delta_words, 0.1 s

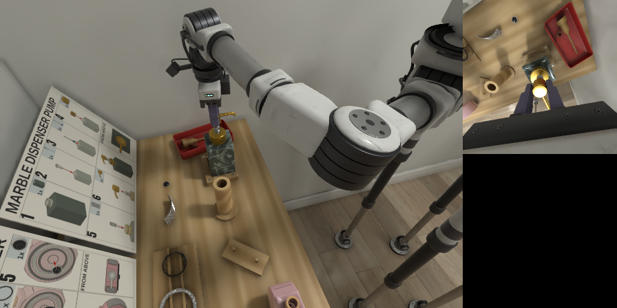R -67 433 529, 1 100 0, -2 0 100, 27. Base. Camera 644, -4 74 68, 100 6 0

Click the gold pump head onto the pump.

R right 1 down 3 close 27 B500500500
